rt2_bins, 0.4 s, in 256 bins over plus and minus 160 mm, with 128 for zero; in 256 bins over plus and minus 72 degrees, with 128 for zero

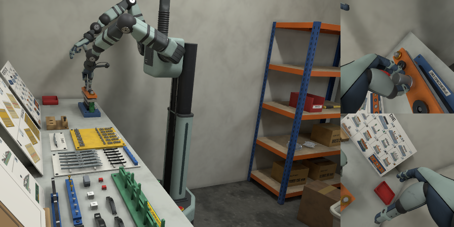R 494 -199 297, 0 0 -100, 99 10 0, 81, tips 13 -11 103, 20 89 104, 5 90 105, -9 34 56. L 463 -61 158, 0 0 -100, -14 99 0, 18, tips 12 -20 104, 20 -51 106, 5 -51 105, -8 -34 49. Base. Camera 733 1627 470, -41 -87 -26, -91 41 8

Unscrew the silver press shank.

0 128 128 128 128 128 128 0 128 128 128 128 128 128 128 128 128 128 128 128 129 128 128 128 129 210 245 128 128 128 128 128 128 128 128 128 128 127 127 128 128 128
